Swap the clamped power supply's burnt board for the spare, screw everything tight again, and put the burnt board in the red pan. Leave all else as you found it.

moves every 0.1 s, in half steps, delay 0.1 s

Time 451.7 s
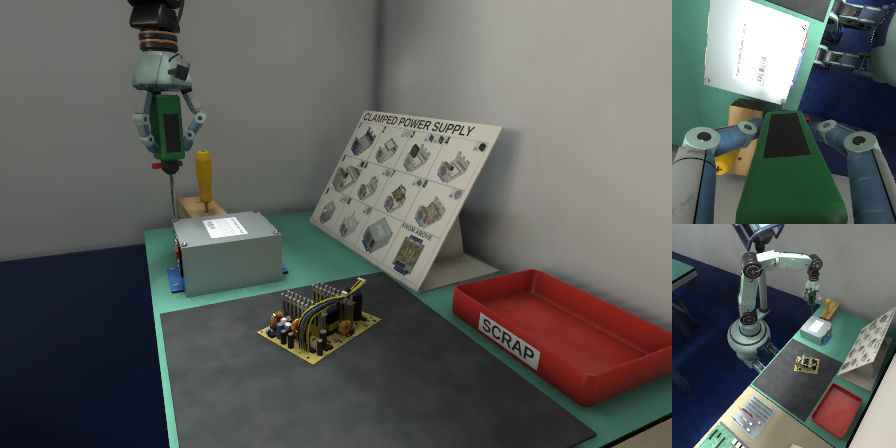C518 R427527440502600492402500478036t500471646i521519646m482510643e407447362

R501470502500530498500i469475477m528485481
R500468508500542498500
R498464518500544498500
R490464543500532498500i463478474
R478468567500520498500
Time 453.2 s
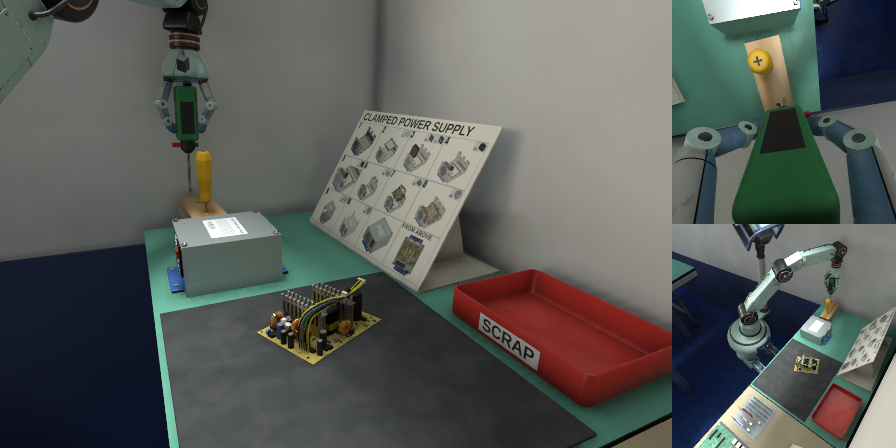C518 R422524484498600491403500524035t500471646i526516647m487512642e408472405

R503518505
R500504500i466473475m525487483
hold
R500498500
hold
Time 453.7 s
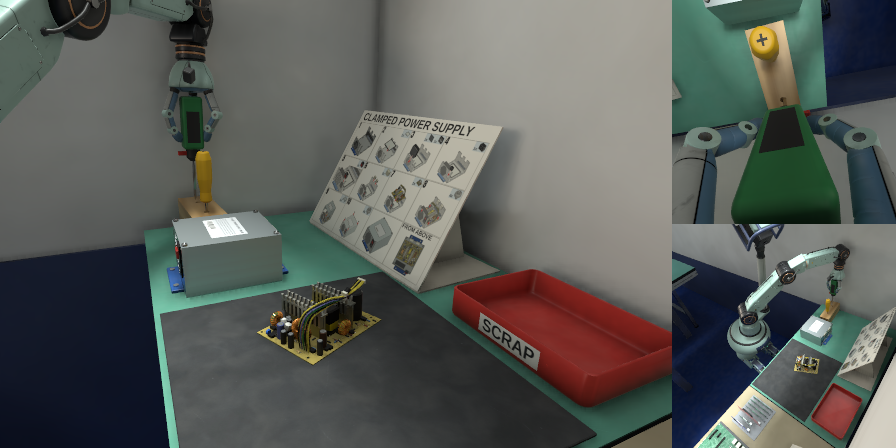C518 R422529487498600491403500525035t500472646i528515647m488512642e408475407

R500494500505502497500
R498490500509502496500
R496492499507500497500
R498496500
hold
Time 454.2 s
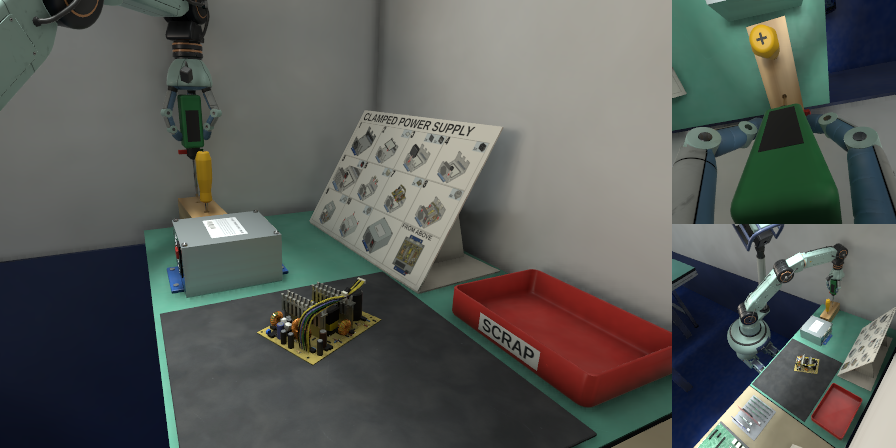C518 R422528487500600496403501526036t500472646i529515647m489513641e408471404

hold
R500508498
R500520498498500500500
R500524500i464473474m522487484
R500522500
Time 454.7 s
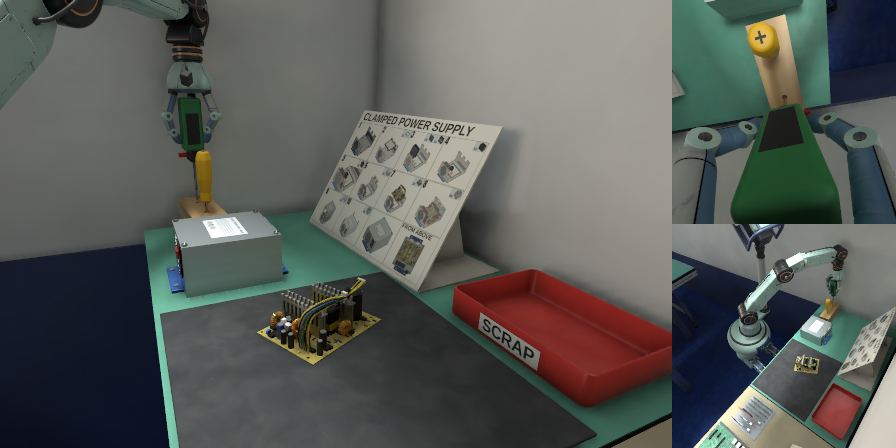C518 R422530487500600495403501525036t500472646i529515647m489513641e408471404

R500512498
hold
R500498500
hold
R500502500
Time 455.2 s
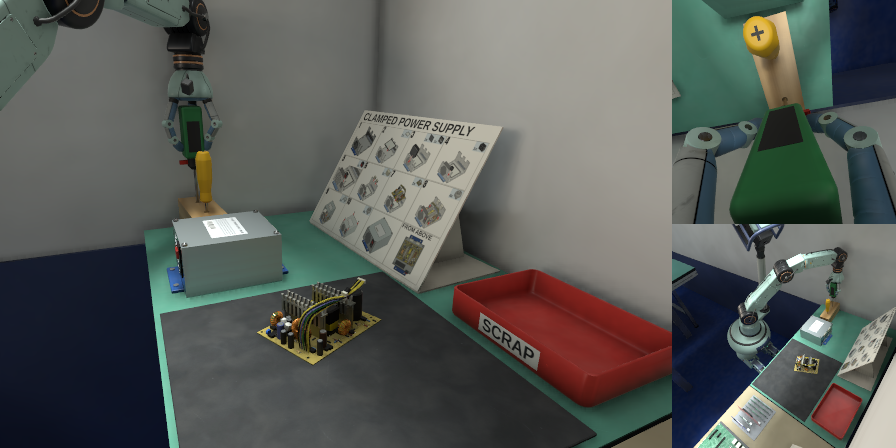C518 R422534487500600495403501525036t500472646i529514647m489513641e408471404

R500516500
R500534500
R500548500
R500550498
R499536498
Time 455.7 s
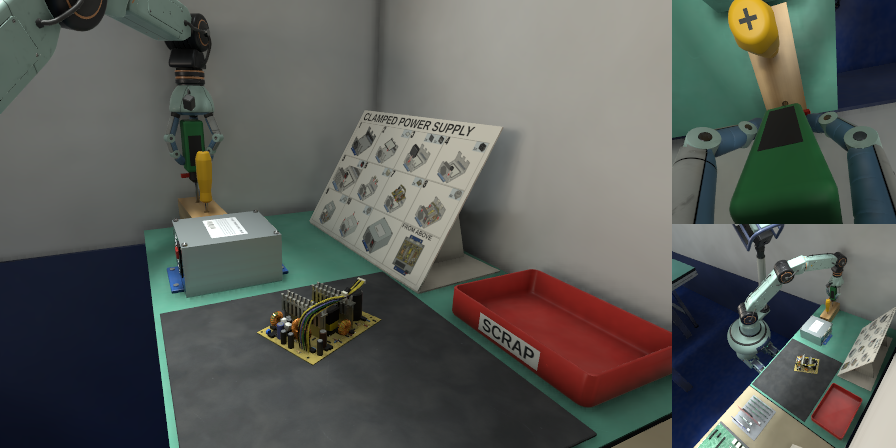C518 R422542487500600495403501525036t500472646i529514647m489513641e409472405

R498520500
R500510500
hold
Rt499530484i464473475m521488486
hold
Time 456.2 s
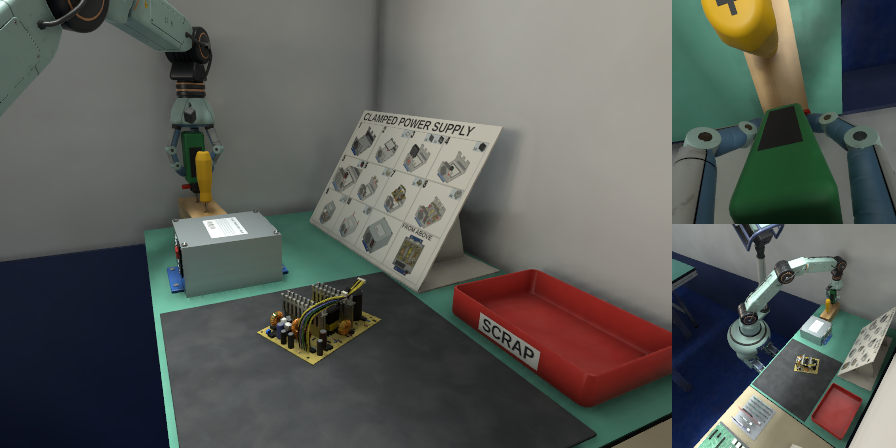C518 R422547487500600495403501525036t500472646i529514647m490513641e409473405

R500500500t499524489i471478483m516490490
Rt500508497i489492496m506496497
Rt500498500i500501500m499500500
Rt500496500i502501500m497501500
Rt500495500i503502500m496502500
Rt500494500i502502499m486504503
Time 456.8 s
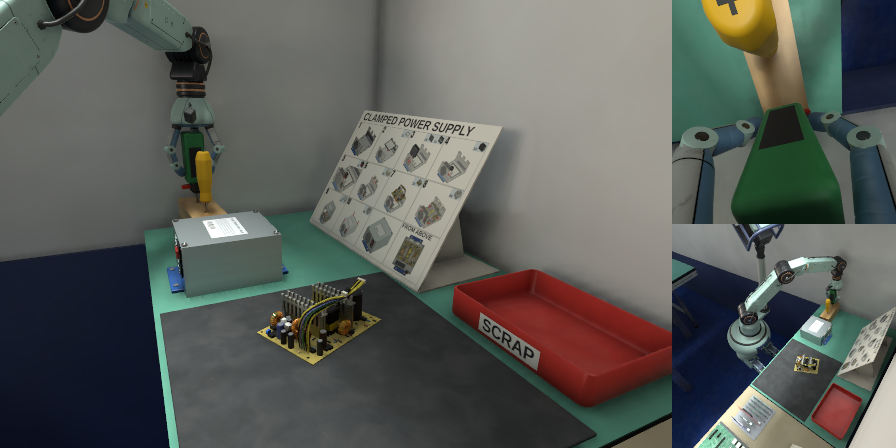C518 R422547487500600495403501525041t500468646i532516648m488514641e409473405

Rt500495501i500502499m484504505
Rt500499500i498501499m486502504
Rt500501501m492501503
Rt500501500m496500501
Ri499500500
hold
